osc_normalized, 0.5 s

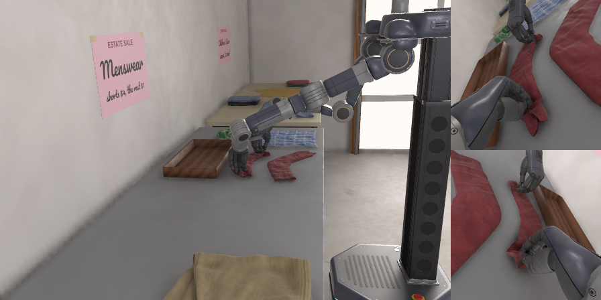R 564 -130 776, 1 2 -100, 64 77 3, 0, tips 15 49 120, 22 59 126, 3 56 125, -13 51 122, -28 54 109. L 627 122 775, 1 -3 -100, -21 98 -3, 0, tips 14 -62 115, 23 -52 124, 4 -48 121, -13 -51 122, -28 -53 109. Base. Camera 422 1674 1357, 17 -94 -30, -99 -16 -5

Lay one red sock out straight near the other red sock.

[-0.008, 0.001, 0.097, 0.000, 0.000, 0.000, 1.00, 0.000, 0.000, 0.000, 0.000, 0.000, 0.000, 0.000, 0.000, 0.000, 0.000, 0.000, 0.000, 0.000, 0.000, 0.000, -0.003, -0.004, 0.093, 0.000, 0.000, 0.000, 1.00, 0.000, 0.000, 0.000, 0.000, 0.000, 0.000, 0.000, 0.000, 0.000, 0.000, 0.000, 0.000, 0.000, 0.000, 0.000, 0.000, 0.000, 0.000]
